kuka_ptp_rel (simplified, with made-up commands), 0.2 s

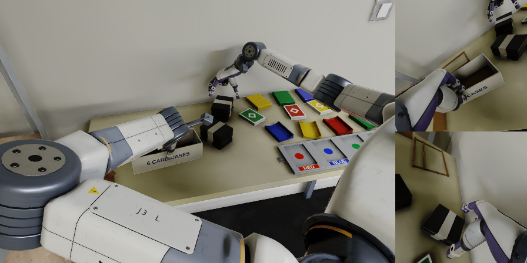R joints 66 33 -42 50 69 -67 -28, 742 -323 85, 0 0 -100, 86 52 0, 96, tips 15 -12 123, 24 106 124, 7 106 125, -10 40 66, -22 40 59. L joints 112 35 -121 111 58 -49 76, 573 86 124, 5 -2 -100, -95 29 -6, 0, tips 14 -39 124, 22 -50 126, 6 -52 124, -10 -42 56, -22 -41 51. Torso joints 687. Base. Camera 69 378 671, 60 -49 -63, -65 -76 -3

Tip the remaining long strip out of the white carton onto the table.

R: PTP_REL {A1 -0.02, A2 0.02, A3 0.00, A4 0.07, A5 -0.01, A6 0.00, A7 0.04}
L: PTP_REL {A1 0.04, A2 0.02, A3 0.04, A4 0.09, A5 0.00, A6 -0.07, A7 0.04}
